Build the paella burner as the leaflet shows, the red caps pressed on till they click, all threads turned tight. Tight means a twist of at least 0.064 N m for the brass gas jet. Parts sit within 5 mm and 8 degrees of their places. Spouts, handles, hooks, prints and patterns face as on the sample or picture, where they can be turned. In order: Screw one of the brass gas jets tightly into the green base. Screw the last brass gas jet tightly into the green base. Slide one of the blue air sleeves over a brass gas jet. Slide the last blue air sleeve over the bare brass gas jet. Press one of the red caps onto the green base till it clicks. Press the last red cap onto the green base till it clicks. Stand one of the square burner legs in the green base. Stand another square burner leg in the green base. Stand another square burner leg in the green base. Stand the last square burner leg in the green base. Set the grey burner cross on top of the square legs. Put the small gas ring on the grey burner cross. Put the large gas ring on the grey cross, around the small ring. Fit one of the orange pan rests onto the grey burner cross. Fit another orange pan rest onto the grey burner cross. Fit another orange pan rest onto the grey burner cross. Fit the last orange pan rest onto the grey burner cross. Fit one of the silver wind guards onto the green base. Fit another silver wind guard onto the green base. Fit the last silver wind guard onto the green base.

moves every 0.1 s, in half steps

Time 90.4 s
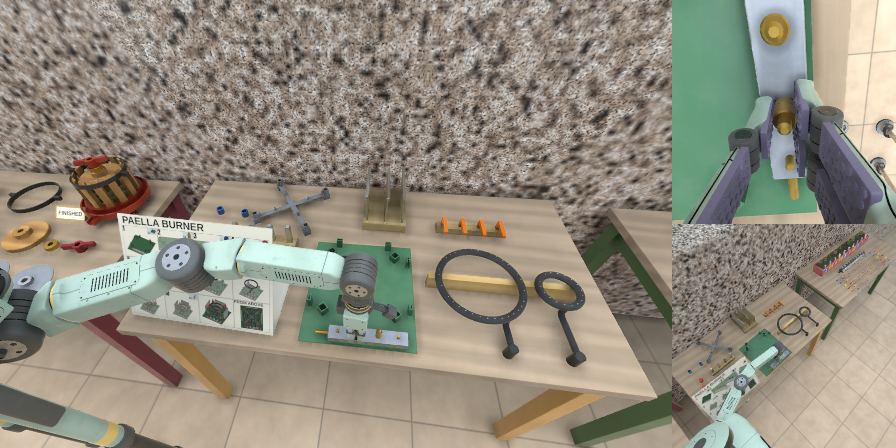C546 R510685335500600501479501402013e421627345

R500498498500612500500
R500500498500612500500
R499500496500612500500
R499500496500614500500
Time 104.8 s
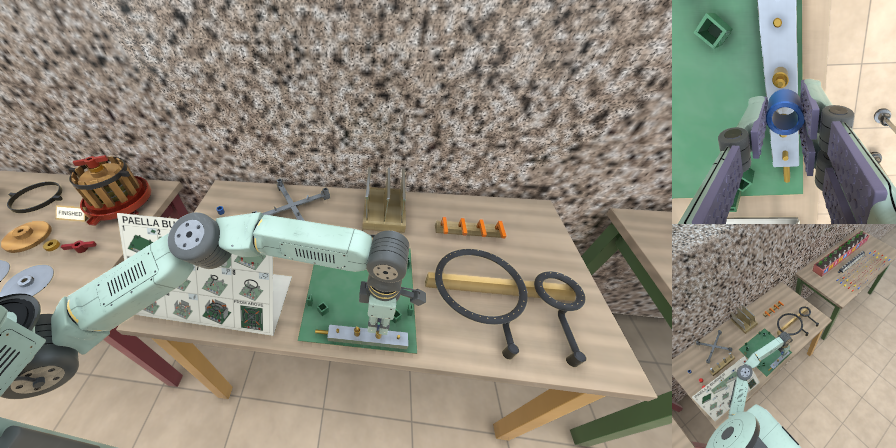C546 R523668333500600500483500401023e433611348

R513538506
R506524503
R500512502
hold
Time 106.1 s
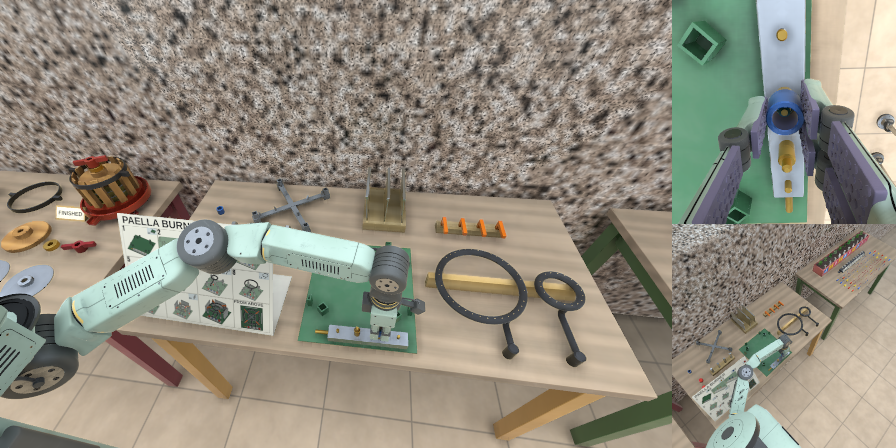C546 R524679333500600500484500401023e435616348

R500530500
R500522500
R500512500
hold
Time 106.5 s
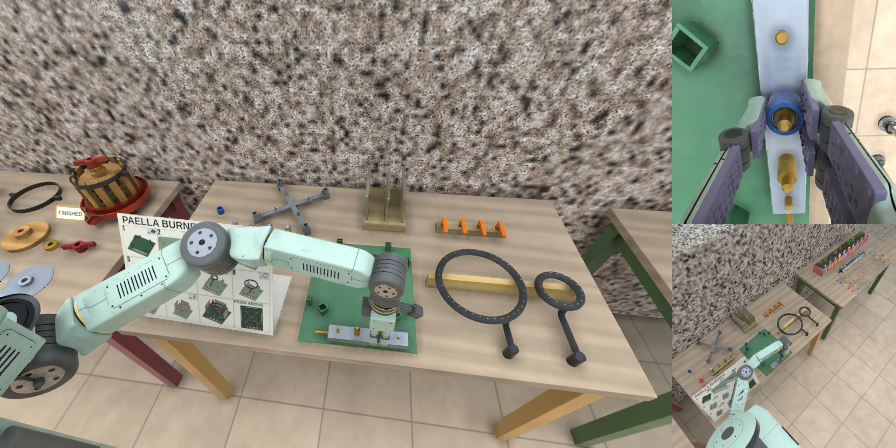C546 R524684333500600500484500401023e435619349

hold
hold
R500500500498500500510
hold
R500500500500500500500
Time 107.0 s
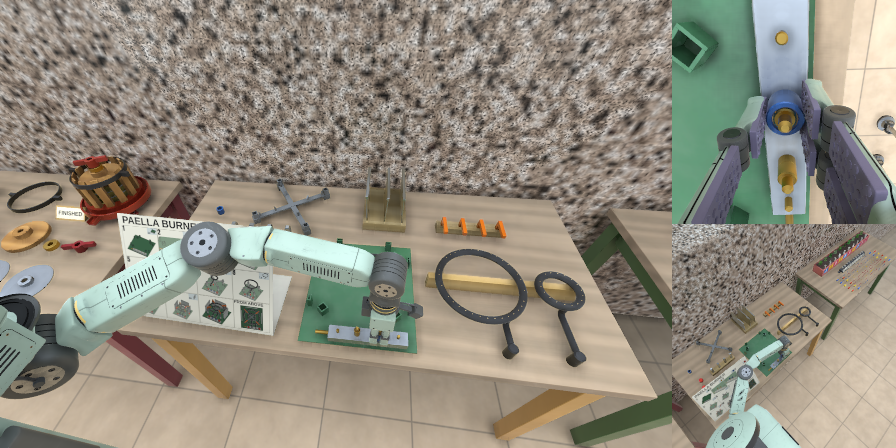C546 R524684334500600499484499401027e435619349

hold
hold
hold
R500494500
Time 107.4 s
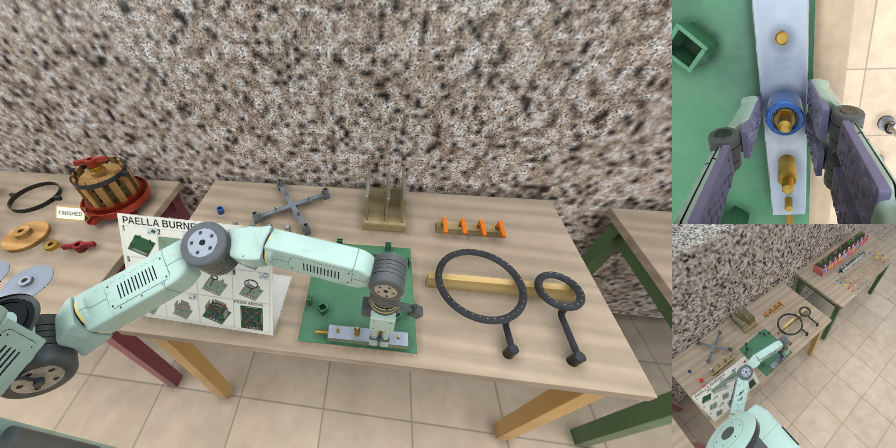C546 R524684333500600500484500401034e435619349

R500482500
R500468500
R500456500
R495454509
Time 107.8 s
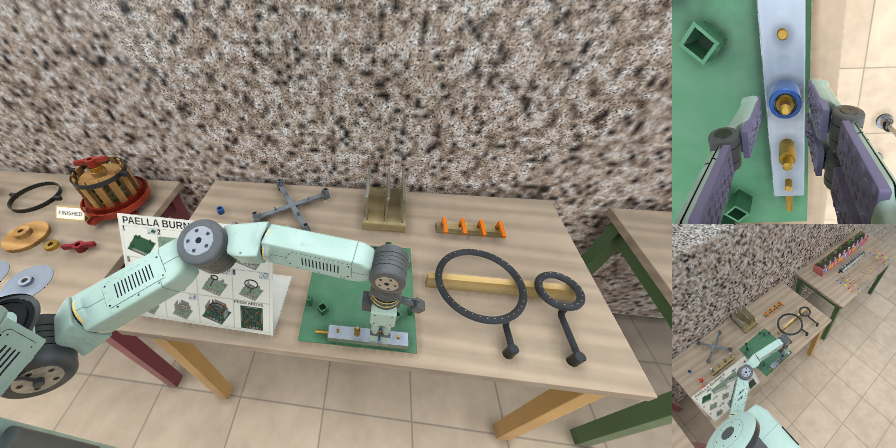C546 R524676334500600500484500401034e435616348

R483456525
R466464547500500500508
R452472571
R442476587
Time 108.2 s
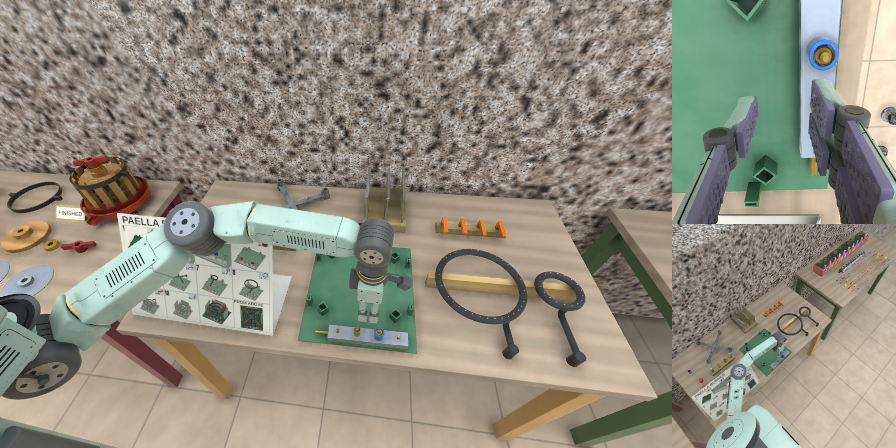C546 R516669345500600500484500401041e428611356

R440478589
R440478587
R440476587
R440478589e442502551
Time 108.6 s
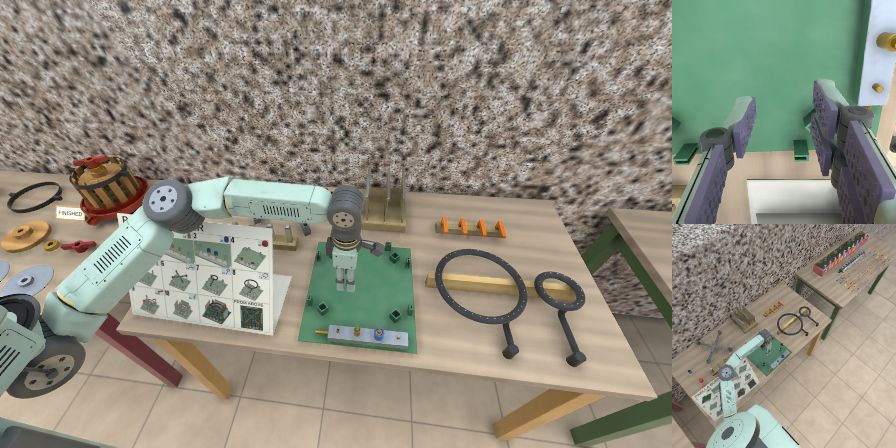C546 R505665362501600500484500401042e414606368

R442478587e446504544
R440478589e444494536
R440476589
R439480585
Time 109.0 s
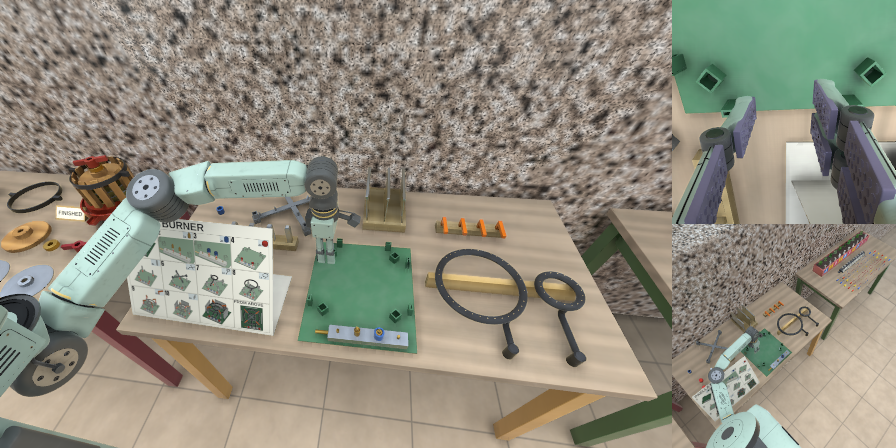C546 R490659383501600500484500401042e402606377

R436482588
R431486584
R431488580
R426492579500500502500
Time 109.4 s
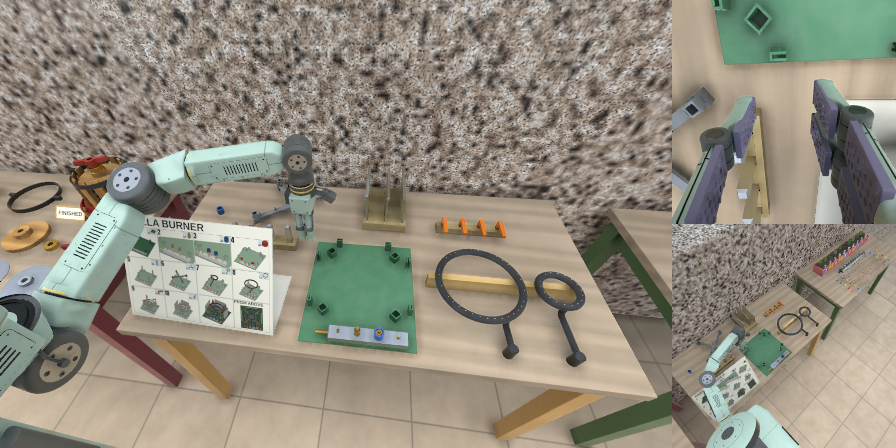C546 R476656401500600500484500401042e389605382

R424496577
R420502576
R419506570
R416510566
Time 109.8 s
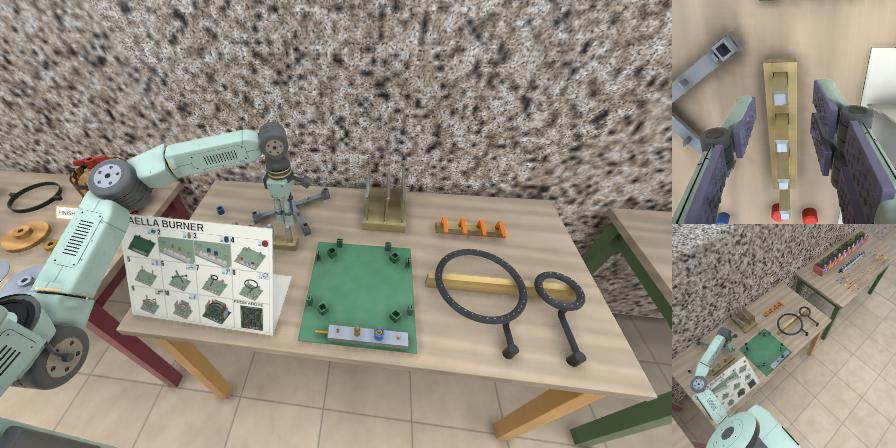C546 R459657416500600500484500401042e376605386

R412516567
R412522561
R409528557
R413532553
